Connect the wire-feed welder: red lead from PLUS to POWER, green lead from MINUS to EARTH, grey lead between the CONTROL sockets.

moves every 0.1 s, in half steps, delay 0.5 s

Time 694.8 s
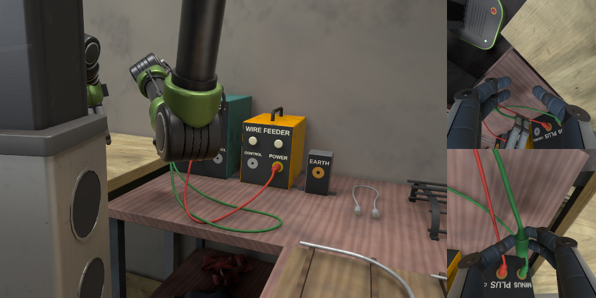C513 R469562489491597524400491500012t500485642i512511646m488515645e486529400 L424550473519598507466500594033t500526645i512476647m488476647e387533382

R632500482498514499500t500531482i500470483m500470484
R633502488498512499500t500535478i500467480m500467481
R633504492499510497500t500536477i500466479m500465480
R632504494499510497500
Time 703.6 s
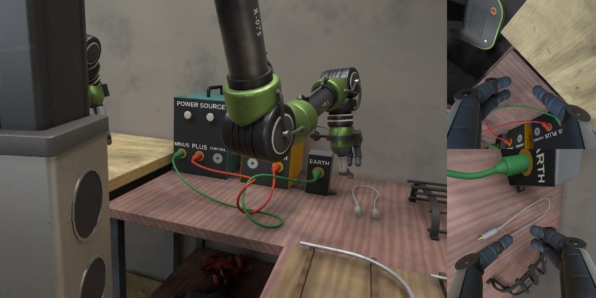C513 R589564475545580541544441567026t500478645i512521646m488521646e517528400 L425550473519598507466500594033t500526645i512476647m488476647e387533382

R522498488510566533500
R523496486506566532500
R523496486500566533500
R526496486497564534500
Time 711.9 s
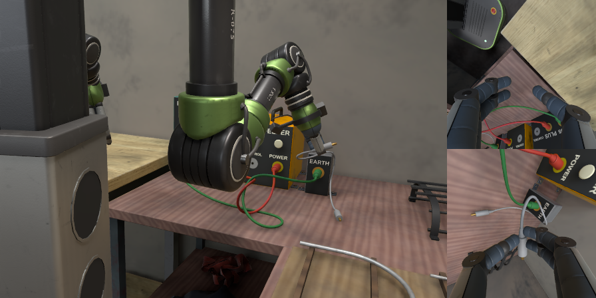C513 R560548464543573554478451584006t500489643i512510646m488513646e497533377 L425550473519598507466500594033t500526645i512476647m488476647e387533382

R418498562464436494500
R414498564463436498500
R411502564463436502500
R412516567463438505500
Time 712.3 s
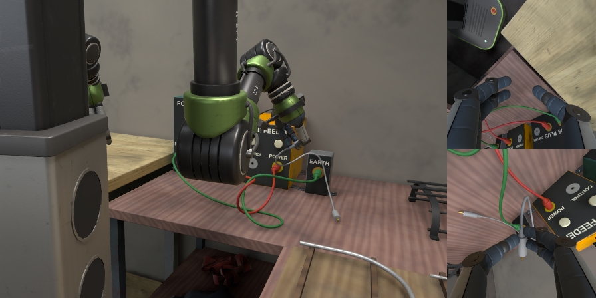C513 R547548474529582550444472578006t500488643i512511646m488513646e498533383 L425550473519598507466500594033t500526645i512476647m488476647e387533382

R418534569465444506500
R445560564470462509500
R475584558476482511500t500523488i500482491m500480490
R499592547482498510500t500525486i500479489m500477489
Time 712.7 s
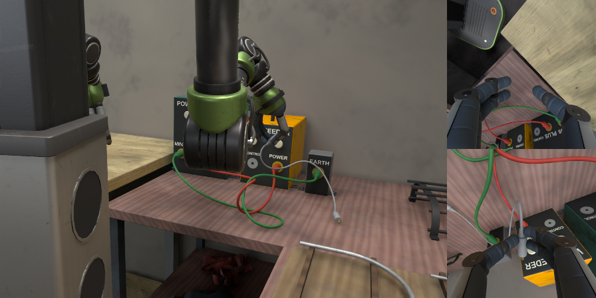C513 R532548485514591539417489555006t500488643i512511646m488513646e499531393 L425550473519598507466500594033t500526645i512476647m488476647e387533382

R510584537487506509500t500528483i500477487m500475487
R510566525491508506500
R508548517495506504500i500477488
R505528510t500527484
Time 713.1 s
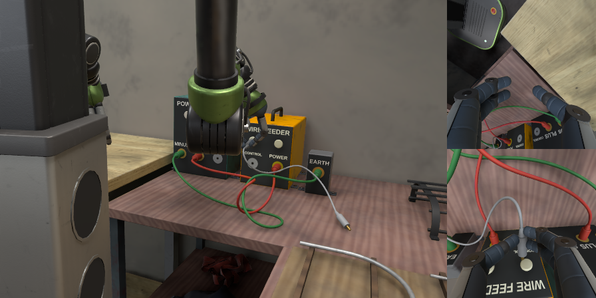C513 R520556497500598521405494529006t500488643i512511646m488513646e498528407 L425550473519598507466500594033t500526645i512476647m488476647e387533382

hold
R500502500500502500500
hold
R499498497500500500500
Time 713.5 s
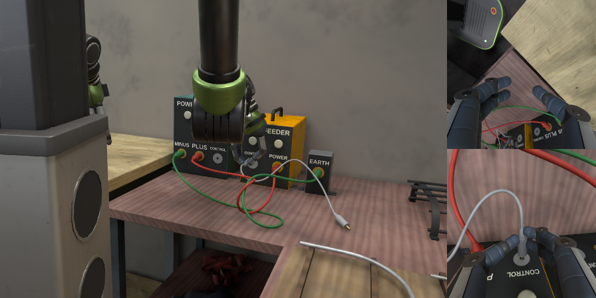C513 R521570503496599513406492532006t500489643i512510646m488513646e499524415 L425550473519598507466500594033t500526645i512476647m488476647e386533382

hold
R502498501500496500500
R506498506500494500500
R506498509500494500500
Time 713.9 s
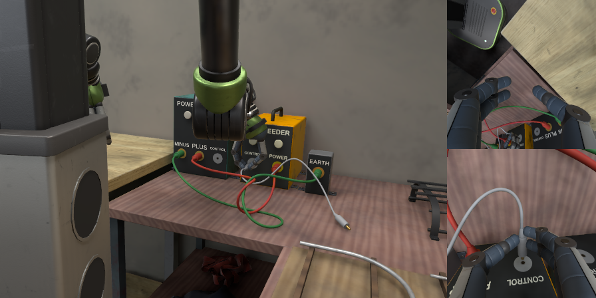C513 R521573504495599512406492534006t500489643i512510646m488513646e500523417 L425550473519598507466500594033t500526645i512476647m488476647e386533382

R505500510
R505500510
R505498510
R505498510
R503498507
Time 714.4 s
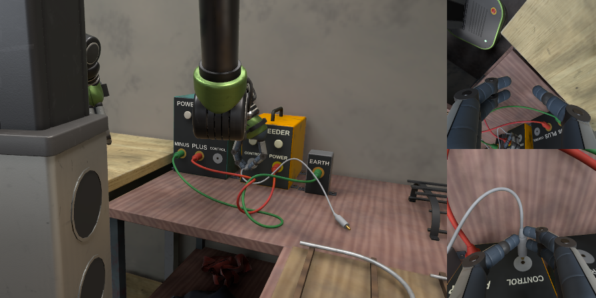C513 R522573505495599512406492532006t500489643i512510646m488513646e500523418 L425550473519598507466500594033t500526645i512476647m488476647e386533382

R502498504500500500500
hold
hold
R501498503
